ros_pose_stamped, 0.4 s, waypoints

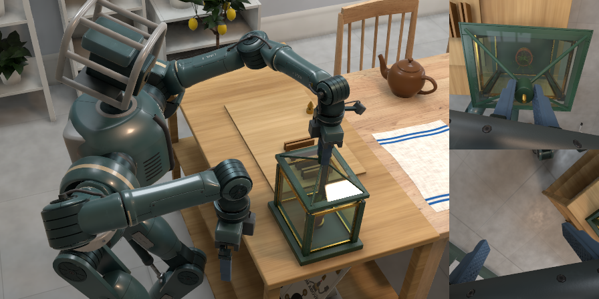R 380 -330 334, 0 0 -100, 0 100 0, 110. L 546 77 274, 0 0 -100, 34 -94 0, 25. Base. Camera 522 -1129 1321, -14 74 -66, 98 19 0
right_pose: {position: {x: 0.3800, y: -0.3300, z: 0.3344}, orientation: {x: 0.000, y: -1.000, z: 0.000, w: 0.000}}
right_gripper: {position: 0.1100}
left_pose: {position: {x: 0.5463, y: 0.0772, z: 0.2744}, orientation: {x: 0.985, y: 0.171, z: -0.002, w: 0.000}}
left_gripper: {position: 0.0253}
base: {forward: 0.0000, left: 0.0000, turn_left: 0.000}

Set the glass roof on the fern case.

right_pose: {position: {x: 0.3796, y: -0.3300, z: 0.3346}, orientation: {x: 0.000, y: -1.000, z: 0.000, w: 0.000}}
left_pose: {position: {x: 0.5460, y: 0.0775, z: 0.2717}, orientation: {x: 0.985, y: 0.171, z: -0.002, w: 0.000}}
left_gripper: {position: 0.0000}
